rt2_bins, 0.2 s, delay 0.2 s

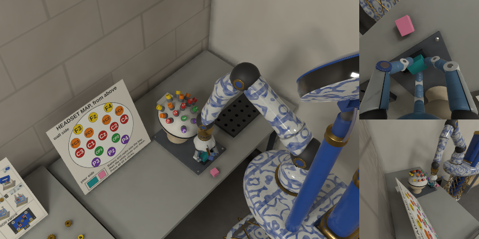R 434 127 786, -1 -2 -100, 80 60 -2, 28, tips 0 -23 145, 18 10 145, -20 11 146. Base. Camera -300 816 2331, 49 -37 -79, -61 -79 -1

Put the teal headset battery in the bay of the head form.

0 128 128 124 128 128 128 233 128 128 128 128 128 128 128 128 128 128 128 128
